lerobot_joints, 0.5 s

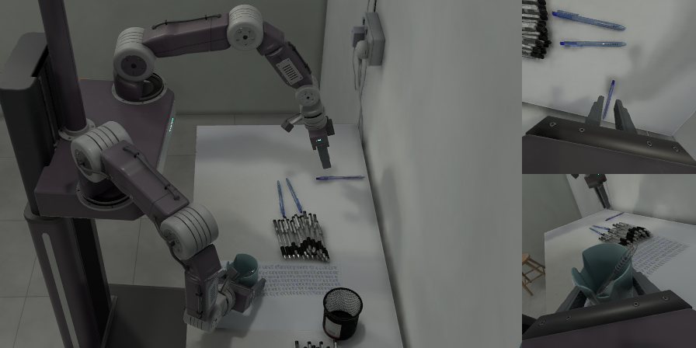R joints 42 88 94 69 59 -2, 370 -185 39, 30 81 -50, 94 -34 0, 79. L joints 5 68 79 1 18 1, 573 232 79, 27 2 -96, -11 99 -1, 24. Torso joints 730. Camera 457 -1340 1485, -3 73 -68, 100 6 2
{"right_j1.pos": 42.4, "right_j2.pos": 88.2, "right_j3.pos": 93.8, "right_j4.pos": 68.9, "right_j5.pos": 59.2, "right_j6.pos": -2.2, "right_grip.pos": 72, "left_j1.pos": 5.2, "left_j2.pos": 67.9, "left_j3.pos": 78.9, "left_j4.pos": 1.0, "left_j5.pos": 17.7, "left_j6.pos": 0.6, "left_grip.pos": 22, "t1.pos": 730.2}

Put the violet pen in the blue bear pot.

{"right_j1.pos": 42.4, "right_j2.pos": 88.2, "right_j3.pos": 93.7, "right_j4.pos": 68.8, "right_j5.pos": 59.3, "right_j6.pos": -2.2, "right_grip.pos": 67, "left_j1.pos": 5.2, "left_j2.pos": 71.5, "left_j3.pos": 75.2, "left_j4.pos": -0.9, "left_j5.pos": 18.1, "left_j6.pos": 2.2, "left_grip.pos": 22, "t1.pos": 730.2}
